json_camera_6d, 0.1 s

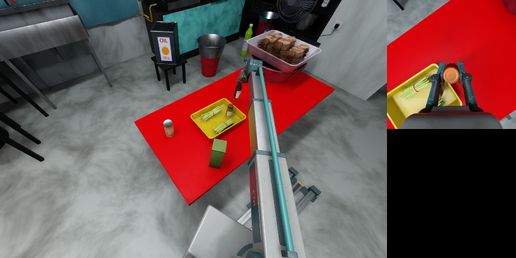R 329 -333 1108, -3 7 100, 100 -5 3, 25. Base. Camera 925, 0 -59 -81
{"arm": {"position": [0.329, -0.333, 1.108], "rotation": [-0.049, -0.996, 0.072, 0.998, -0.046, 0.033], "gripper": 0.025}, "base": [0.000, 0.000, 0.000]}

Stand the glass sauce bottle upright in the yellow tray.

{"arm": {"position": [0.265, -0.317, 1.086], "rotation": [-0.152, -0.986, 0.065, 0.984, -0.144, 0.104], "gripper": 0.017}, "base": [0.000, 0.000, 0.000]}
